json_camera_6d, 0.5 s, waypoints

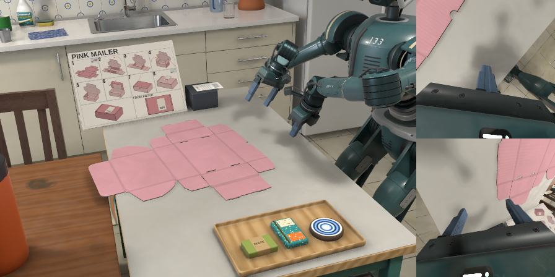R 183 -141 1687, -47 81 36, -75 -15 -64, 87. L 291 -20 1564, -26 67 69, 71 -36 61, 0. Base. Camera 1515, -4 -90 -43
{"right": {"position": [0.183, -0.141, 1.687], "rotation": [0.463, 0.571, -0.678, -0.753, -0.150, -0.641], "gripper": 0.087}, "left": {"position": [0.291, -0.020, 1.564], "rotation": [-0.658, -0.651, 0.379, 0.706, -0.356, 0.613], "gripper": 0.000}, "base": [0.000, 0.000, 0.000]}

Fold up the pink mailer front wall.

{"right": {"position": [0.254, -0.095, 1.631], "rotation": [0.416, 0.474, -0.776, -0.855, -0.085, -0.511], "gripper": 0.093}, "left": {"position": [0.201, -0.008, 1.548], "rotation": [-0.727, -0.580, 0.367, 0.672, -0.491, 0.555], "gripper": 0.000}, "base": [0.000, 0.000, 0.000]}
